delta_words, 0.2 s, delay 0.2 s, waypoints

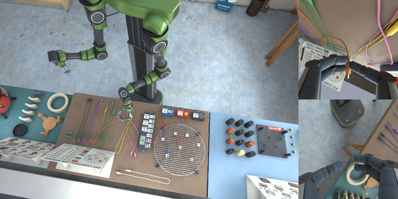R -693 1372 884, 21 97 -14, 48 -23 -85, 23, tips 0 -20 130, 12 20 131, -12 19 130. L -223 1460 473, -38 62 -68, 92 30 -24, 3, tips 0 10 126, 12 -9 129, -12 -10 130. Base. Camera 2389, 0 91 41, 100 0 0

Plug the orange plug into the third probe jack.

R right 0 tipaway 0 open 1t500499500i500500500m500501500 L right 69 up 8 near 44 tipnear 2 cw 24 tipright 49 close 3t500490494i500508495m500510494 B500499499
